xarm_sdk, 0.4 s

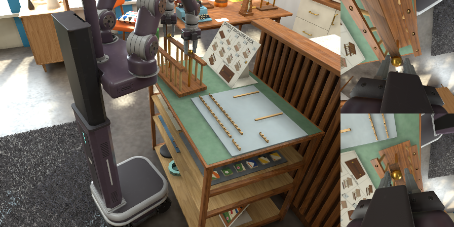R 464 -21 260, -1 0 -100, -96 28 1, 40. L 502 235 261, 1 0 -100, -77 64 0, 40. Base. Camera -419 -1084 908, 45 64 -62, 82 -58 -1
right.set_servo_cartesian([463.6, -20.9, 260.1, 179.2, 0.0, -106.1])
right.set_gripper_position(359)
left.set_servo_cartesian([502.3, 234.7, 261.4, -179.7, 0.5, -129.6])
left.set_gripper_position(358)
base.move(0.0, 0.0, 0.0)

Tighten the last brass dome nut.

right.set_servo_cartesian([462.6, -20.4, 278.4, 179.2, 0.0, -106.2])
left.set_servo_cartesian([501.5, 235.4, 279.7, -179.8, 0.5, -129.7])
base.move(0.1, -0.1, 0.0)
